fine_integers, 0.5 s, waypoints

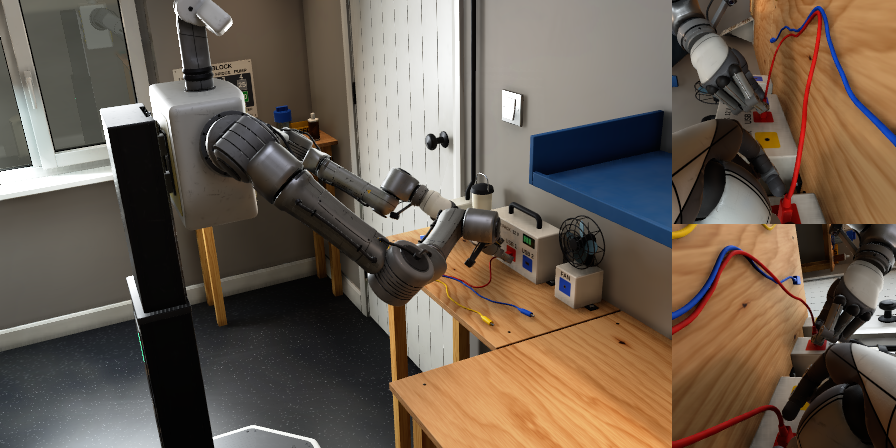R 748 -138 43, 70 0 -71, 0 100 0, 14, tips 16 29 122, 18 72 124, 6 47 79, -11 44 70. L 756 63 44, 76 -6 -65, -1 100 -9, 14, tips 16 -29 122, 18 -72 123, 7 -47 79, -11 -44 70. Camera -212 -1528 845, 32 87 -38, 93 -37 -7
74781,-13801,4330,26,23596,41,1407,1617,2938,12246,1752,7233,12389,648,4697,7893,-1082,4365,7025,75582,6306,4407,-575,22807,-1048,1426,1619,-2915,12184,1764,-7202,12329,719,-4720,7911,-1056,-4371,7014

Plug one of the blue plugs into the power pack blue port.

72277,-17375,7591,1575,23452,-607,1369,1646,2893,12225,1721,7257,12379,665,4707,7953,-1085,4368,7053,73087,7670,7017,-2035,22713,-253,1361,1580,-2894,12190,1723,-7202,12308,718,-4730,7936,-1059,-4374,7042
